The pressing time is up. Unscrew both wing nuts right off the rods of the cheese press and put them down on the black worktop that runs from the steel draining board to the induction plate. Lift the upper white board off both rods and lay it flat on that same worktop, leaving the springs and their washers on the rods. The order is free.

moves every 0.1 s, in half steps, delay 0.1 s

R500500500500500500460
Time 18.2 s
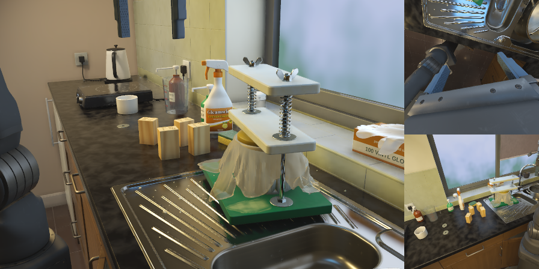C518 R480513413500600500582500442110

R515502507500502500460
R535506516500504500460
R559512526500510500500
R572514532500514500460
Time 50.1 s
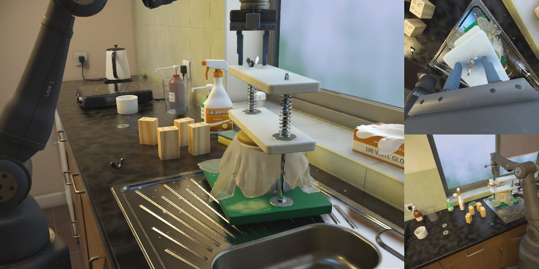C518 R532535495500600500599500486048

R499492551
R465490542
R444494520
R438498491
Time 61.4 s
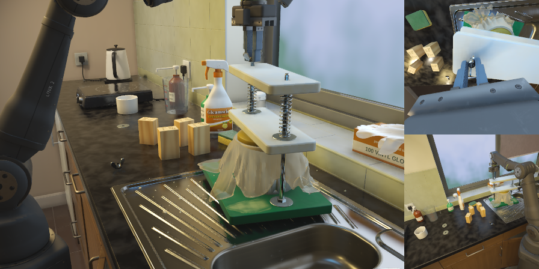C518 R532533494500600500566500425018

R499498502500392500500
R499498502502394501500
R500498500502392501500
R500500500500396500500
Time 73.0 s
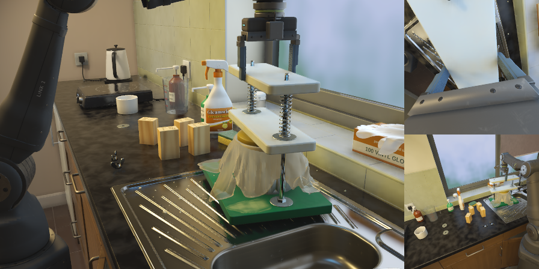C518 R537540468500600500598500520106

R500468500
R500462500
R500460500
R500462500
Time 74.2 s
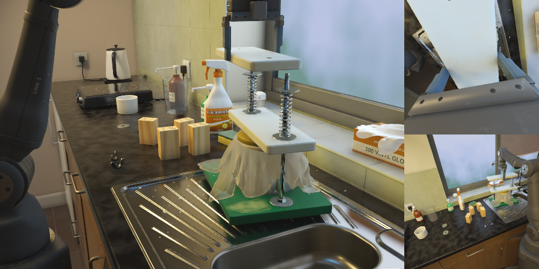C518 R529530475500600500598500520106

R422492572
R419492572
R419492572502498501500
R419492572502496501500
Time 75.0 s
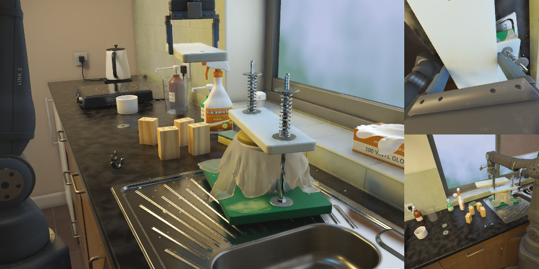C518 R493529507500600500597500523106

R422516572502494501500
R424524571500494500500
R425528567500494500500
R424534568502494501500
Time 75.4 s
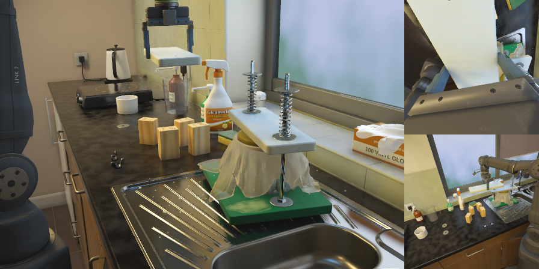C518 R476533522501600500596499527106

R426538568501494503500
R428540569499494502500
R426542568500494500500
R427540566500492500500
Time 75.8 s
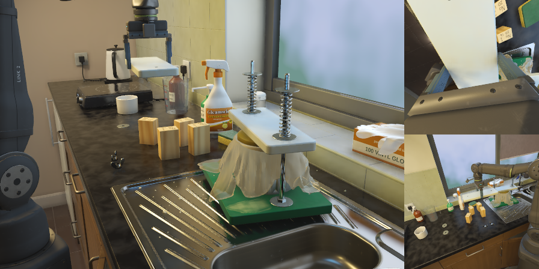C518 R461541535500600500595500530106

R426540568502492501500
R426540568502494501500
R424540568500494500500
R426540568500494500500
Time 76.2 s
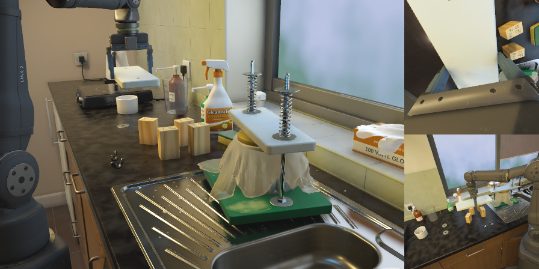C518 R443552551500600500593500535106

R429540567502494501500
R430542565
R429546567500496500500
R435552561500494500500
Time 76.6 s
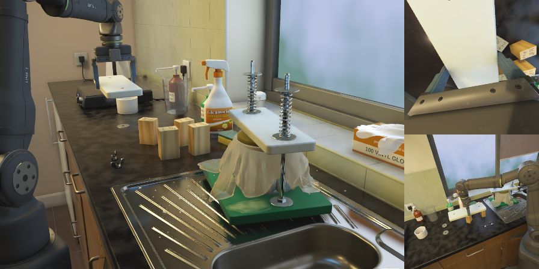C518 R429560563500600500592500539106

R440564557
R448576548
R457584540500498500500
R471590529
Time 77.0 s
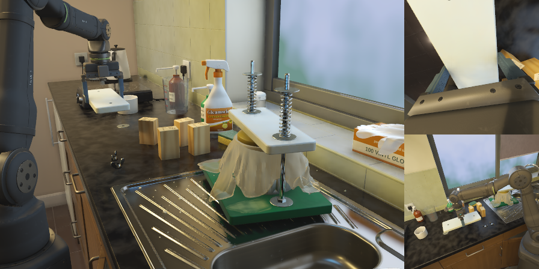C518 R415574575500600500591500541106

R480592521
R491586511
R495578504
R500562500
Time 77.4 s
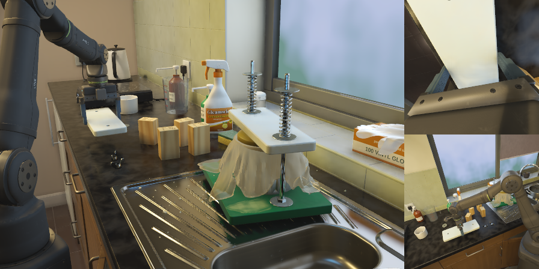C518 R410596580500600500591500542106

R500554500
R502540501
R500528500
R501518498
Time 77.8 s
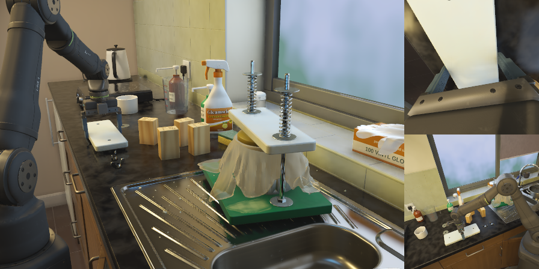C518 R410608580500600500591500542106

R500510500
hold
hold
R500496500
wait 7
R500500500500500500510
hold
hold
hold
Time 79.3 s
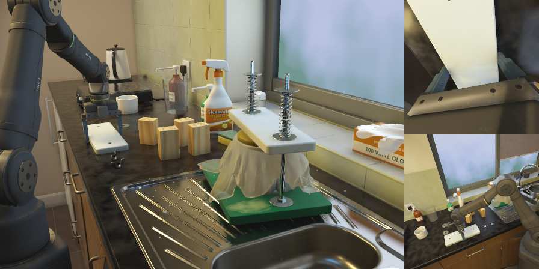C518 R410610580500600500591500542106

hold
hold
R500498500
R500486500
R500470500
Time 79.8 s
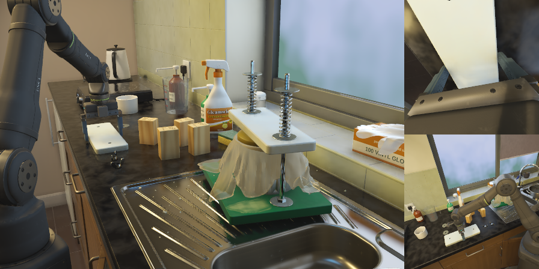C518 R410609580500600500591500542110

R500450500
R501438498
R501430498
R500430500
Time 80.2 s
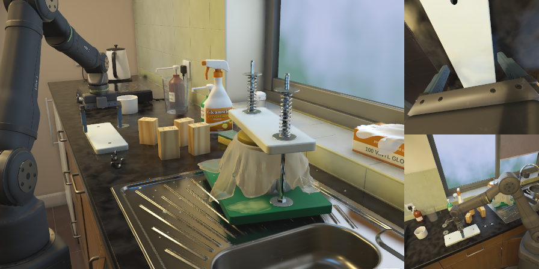C518 R410600580500600500591500542110

R499438502
R500450500
R500474500
hold
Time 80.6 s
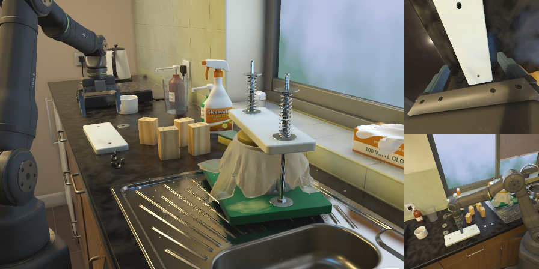C518 R410586580500600500591500542110

hold
hold
hold
hold
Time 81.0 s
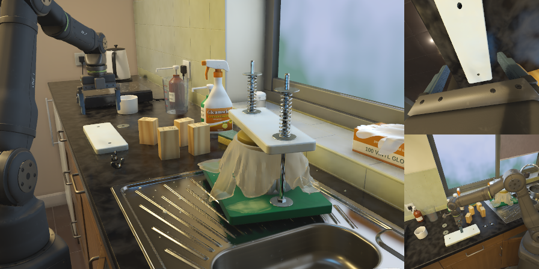C518 R410585580500600500591500542110

hold
hold
hold
hold
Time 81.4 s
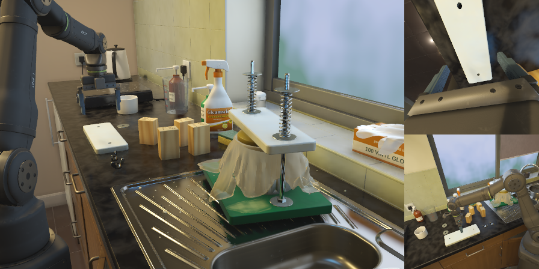C518 R410585580500600500591500542110

done
